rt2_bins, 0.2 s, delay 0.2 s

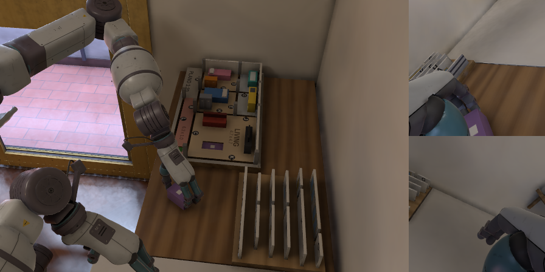R 652 -74 250, 0 -1 -100, 100 -5 0, 119, tips 21 -14 152, 30 130 154, 6 130 155. L 616 302 29, 0 1 -100, -92 40 0, 66, tips 22 -13 153, 30 -100 154, 6 -100 154. Base. Camera 947 -425 1042, -23 68 -70, 95 33 0

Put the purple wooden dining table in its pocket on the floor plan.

0 128 128 128 128 128 128 0 128 128 128 128 128 128 128 128 128 132 157 146 130 125 148 145 128 130 128 129 127 128 128 128 128 128 128 128
